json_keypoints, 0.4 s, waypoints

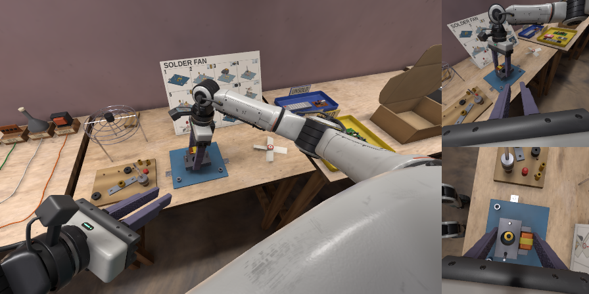R 550 -164 49, 5 23 -97, 97 -25 -1, 86. L 365 -15 197, 44 -69 -58, -84 -54 0, 24. Base. Head -30 48. Camera 139 -40 566, 58 -33 -74, -50 -87 0
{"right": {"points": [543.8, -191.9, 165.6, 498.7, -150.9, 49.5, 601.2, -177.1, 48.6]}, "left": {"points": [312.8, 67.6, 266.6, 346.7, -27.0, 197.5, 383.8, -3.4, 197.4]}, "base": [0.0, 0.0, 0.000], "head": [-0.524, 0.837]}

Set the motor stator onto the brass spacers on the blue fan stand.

{"right": {"points": [542.6, -192.6, 159.8, 489.6, -148.8, 43.4, 610.2, -180.4, 43.3]}, "left": {"points": [312.2, 67.6, 266.9, 346.2, -27.1, 197.9, 383.3, -3.5, 197.9]}, "base": [-0.4, 0.0, 0.000]}
